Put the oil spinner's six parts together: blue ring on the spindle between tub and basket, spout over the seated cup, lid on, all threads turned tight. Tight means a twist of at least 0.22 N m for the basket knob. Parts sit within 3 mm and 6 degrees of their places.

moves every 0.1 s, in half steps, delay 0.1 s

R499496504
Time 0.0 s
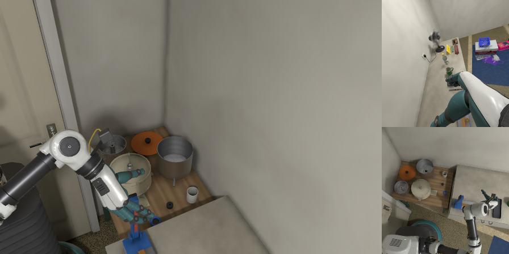C542 R483665369568561541526532409096t515488623i521606624m504606625r487607622l472604602e383669336

hold
R502494504498498499500
R507490504495496496500
R512486502492494494500
R516482500489492491500
R520476501485488487500
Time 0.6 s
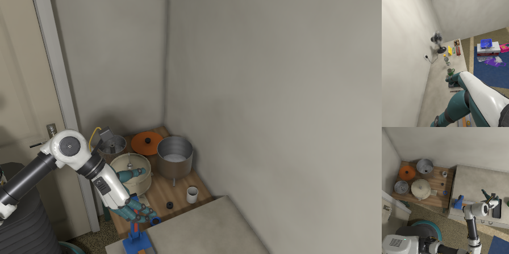C542 R484664369568561541528530409096t515488623i521606624m504606625r487607622l472604602e383669336

R524472502482486484500
R526466501479484482500
R528462501473482480500
R530458499468482478500
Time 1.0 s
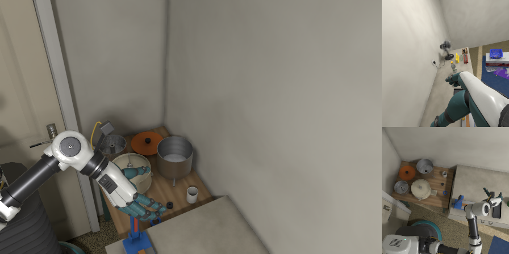C542 R489659368570559540540514409096t515488623i521606624m504606625r487607622l472604602e385670336

R531454500463482476500
R531450500458480475500
R530448502452480473500
R527448502445482472500
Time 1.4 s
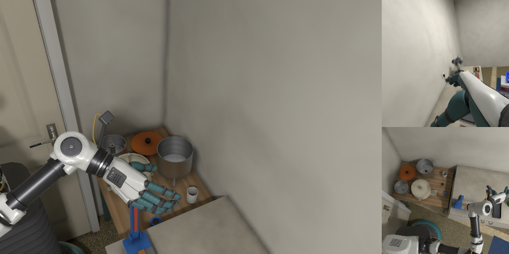C542 R496650367574557535552484416096t515488623i521606624m504606625r487607622l472604602e387672336

R526446504438482471500
R525446505434484470500
R520448507427486469500
R518452510421490470500
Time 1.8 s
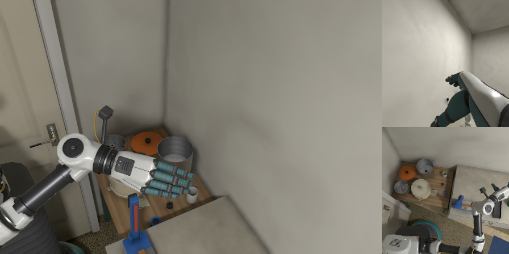C542 R502640366581554521554442439096t515488623i521606624m504606625r487607622l472604602e391674336

R517456514415492470500
R516460519410496471500
R513468522404498471500
R511474525400502470500
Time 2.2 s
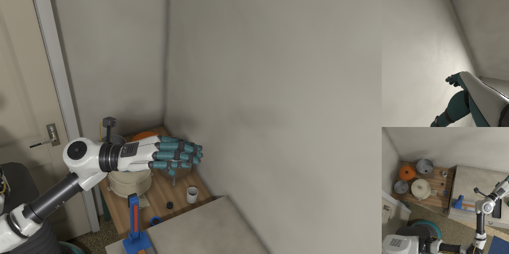C542 R506631367591542497542410488096t515488623i521606624m504606625r487607622l472604602e394677336

R507480529397506470500
R506486534394508470500
R502492538390510469500
R498500543388512468500
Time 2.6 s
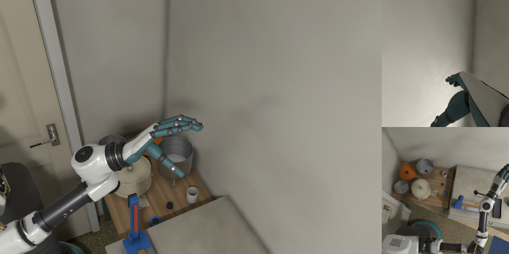C542 R508625372596511473525419553096t515488623i521606624m504606625r487607622l472604602e398681336

R494506545391512468500
R491512545388514468500
R489516543388514468500
R488522542388514468500
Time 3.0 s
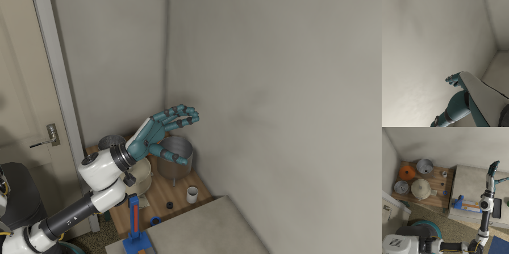C542 R508625380590466473520476595096t515488623i521606624m504606625r487607622l472604602e400685336

R486528538389514467500
R487536534391514468500
R490542528393514472500
R493548518394514473500
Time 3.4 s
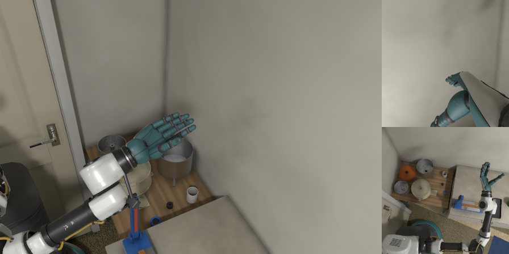C542 R505630389577436504532544584096t515488623i521606624m504606625r487607622l472604602e400687335

R496550507397514476500
R503556497401514481500
R504556485404512484500
R508558475407512489500
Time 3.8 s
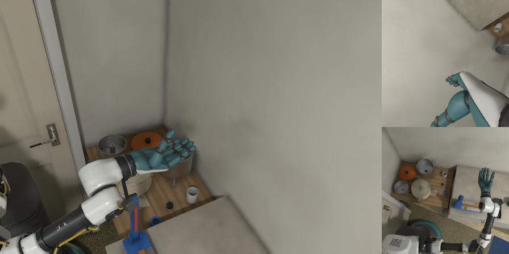C542 R505642392569442544549581531096t515488623i521606624m504606625r487607622l472604602e399688334

R509556465414512493500
R509556458417512495500
R509552452423512501500
R508548447428512504500
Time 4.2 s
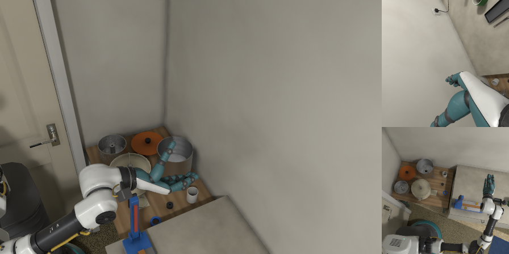C542 R507654387570469564555581480096t515488623i521606624m504606625r487607622l472604602e399689333

R504544443434512507500
R501540443441510508500
R500534445447510507500
R498530446453510510500
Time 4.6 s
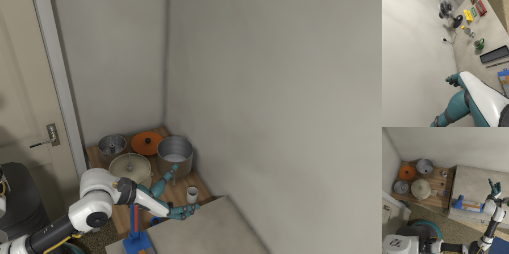C542 R508665375575504566550562439096t515488623i521606624m504606625r487607622l472604602e398689333

R497524451457510511500
R498520453464508511500
R495516459470508511500
R494512466475506508500
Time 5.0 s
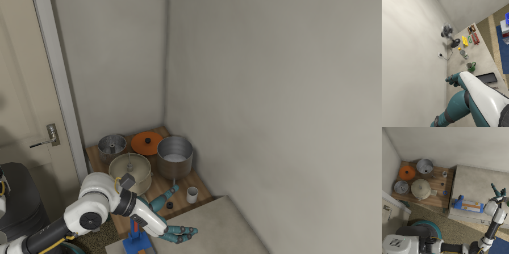C542 R508673362578532554541540418096t515488623i521606624m504606625r487607622l472604602e397689332

R494508474479506506500
R497506482485504506500
R496502489
R497500497496502502500
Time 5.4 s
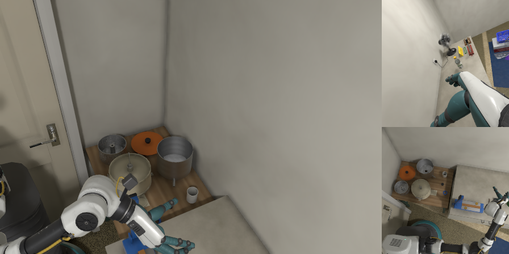C542 R508676355578543546536529411096t515488623i521606624m504606625r487607622l472604602e397689332

hold
hold
hold
hold
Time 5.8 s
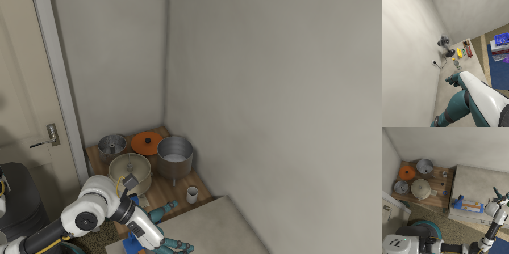C542 R507677354578545544535528410096t515488623i521606624m504606625r487607622l472604602e397689332

hold
R499494504
R498494506
hold
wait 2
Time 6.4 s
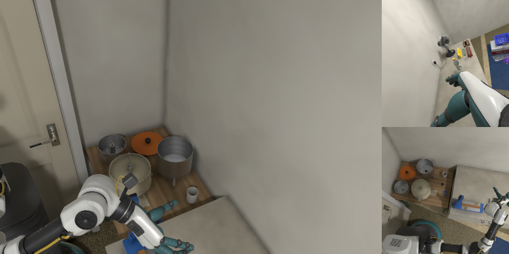C542 R507676354578545544535528410096t515488623i521606624m504606625r487607622l472604602e396688332

hold
R500494506500498500500
R501490511497494497500
R500480518494488495500
R499470526491482489500
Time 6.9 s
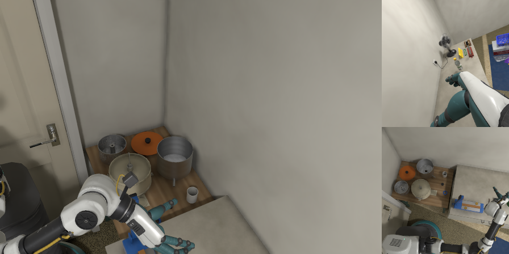C542 R507676355577545545537527411096t515488623i521606624m504606625r487607622l472604602e396688332

R499460536488476487500
R497448544484470481500
R493436549481466476500
R490426552476464469500
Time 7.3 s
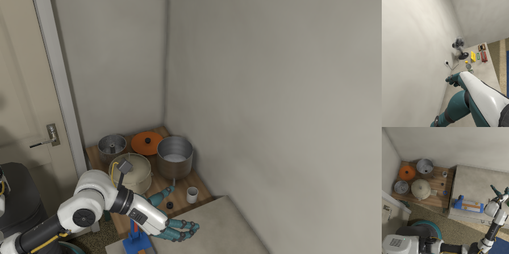C542 R507667363572542555555513418096t515488623i521606624m504606625r487607622l472604602e395686332

R486416554474464465500
R480408554472464458500
R473398550472468453500
R467392545470472449500
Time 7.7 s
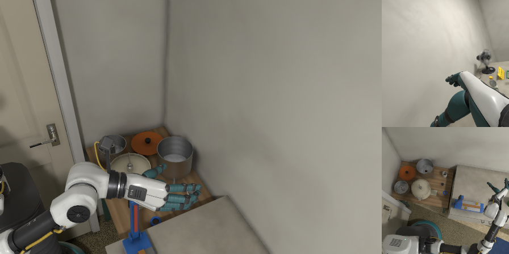C542 R504650373567535566574482435096t515488623i521606624m504606625r487607622l472604602e393682333

R461388540471478444500
R457386532473484443500
R452384522477490441500
R451388514480498441500
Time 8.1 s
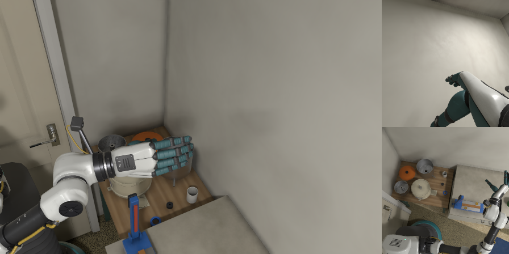C542 R496627381569524569567442453096t515488623i521606624m504606625r487607622l472604602e390679333

R449392504483504443500
R450400497486510446500
R452406491489514451500
R455418488492518457500
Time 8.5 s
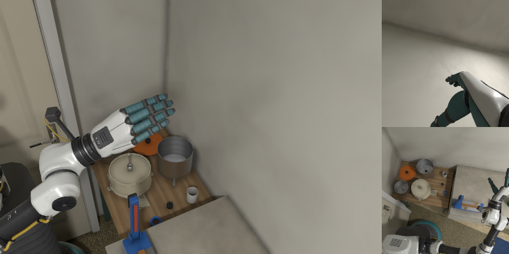C542 R486605380577504564537416461096t515488623i521606624m504606625r487607622l472604602e388676334

R459428484495518462500
R460440485497518466500e498502499
R468452486498516475500e504506498
R477466491500514482500
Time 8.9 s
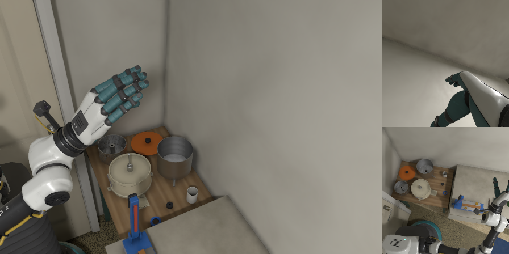C542 R479591376583488555512409461096t515488623i521606624m504606625r487607622l472604602e385673334

R484476494500510487500
R489488501501506493500
hold
R495498506
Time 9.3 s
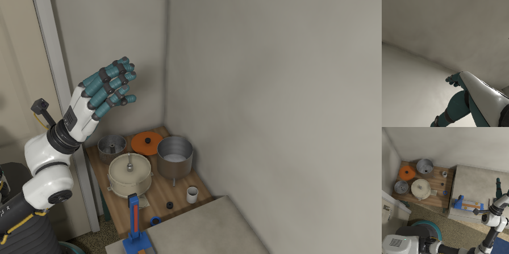C542 R476586373585479549500408461096t515488623i521606624m504606625r487607622l472604602e385672334

R496498507500500500500
hold
R498500506
hold
B499500501
B493503507
B482507517
